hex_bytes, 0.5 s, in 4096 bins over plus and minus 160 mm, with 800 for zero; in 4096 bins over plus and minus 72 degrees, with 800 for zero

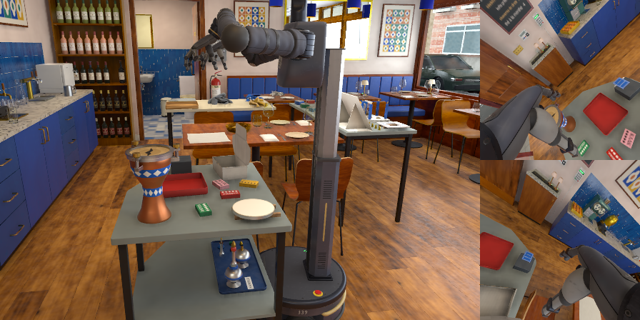R -134 112 1980, 0 100 0, -100 0 1, 96, tips 15 -12 123, 23 106 124, 6 106 125, -10 40 66, -22 39 60. L -161 89 1601, 0 100 0, 100 0 -1, 96, tips 15 12 123, 23 -106 124, 6 -106 125, -10 -40 66, -22 -39 60. Base. Camera 666, 0 30 95, 100 0 0

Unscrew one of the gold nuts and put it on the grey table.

8008008008008008000008008008008008008008008008008008008008008008007FC7FF800800800800000800800800800800800800800800800800800800800800BCE86C978
